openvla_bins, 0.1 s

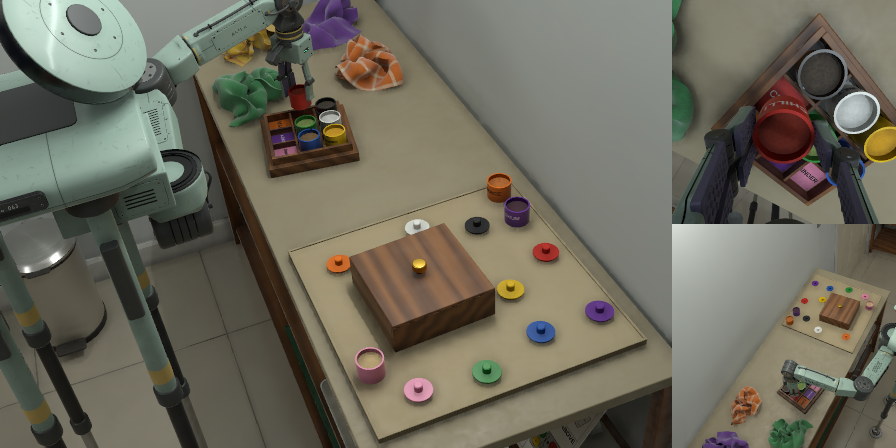R -89 -323 2172, 11 75 65, 81 31 -49, 50. Base. Camera 1290, -12 -75 -65

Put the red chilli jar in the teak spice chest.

129 133 133 128 128 128 87 128 128 128
